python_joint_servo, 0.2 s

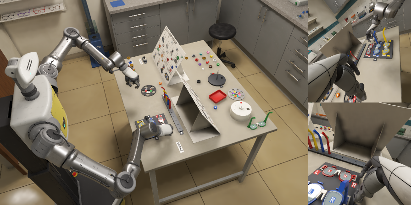R joints 42 40 -64 102 22 -56 89, 671 -82 33, 2 37 -93, 100 -8 -1, 12, tips 16 31 122, 18 71 123, 7 47 80, -11 44 71. L joints 57 81 -74 126 64 -36 24, 570 270 153, 0 -1 -100, -72 70 0, 15, tips 16 -29 122, 18 -72 123, 7 -47 80, -11 -44 71. Torso joints 811. Base. Camera 411 -930 1298, 16 65 -74, 95 -31 -7
right.servo_j([0.740, 0.698, -1.116, 1.775, 0.385, -0.977, 1.548])
right.gripper.move(0.012)
right.move_thumb(0.016, 0.031, 0.122)
right.move_index(0.018, 0.071, 0.123)
right.move_middle(0.007, 0.047, 0.080)
right.move_ring(-0.011, 0.044, 0.071)
left.servo_j([0.993, 1.417, -1.297, 2.202, 1.116, -0.635, 0.421])
left.gripper.move(0.015)
left.move_thumb(0.016, -0.029, 0.122)
left.move_index(0.018, -0.072, 0.123)
left.move_middle(0.007, -0.047, 0.080)
left.move_ring(-0.011, -0.044, 0.071)
torso.move(0.811)
base.move(0.000, 0.000, 0.000)

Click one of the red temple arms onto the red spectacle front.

right.servo_j([0.832, 0.596, -1.129, 1.590, 0.434, -0.930, 1.508])
right.move_thumb(0.017, 0.031, 0.122)
right.move_index(0.018, 0.070, 0.124)
right.move_ring(-0.011, 0.044, 0.072)
left.servo_j([0.995, 1.419, -1.296, 2.204, 1.119, -0.635, 0.420])
left.move_index(0.017, -0.071, 0.123)
left.move_ring(-0.011, -0.043, 0.071)
torso.move(0.810)
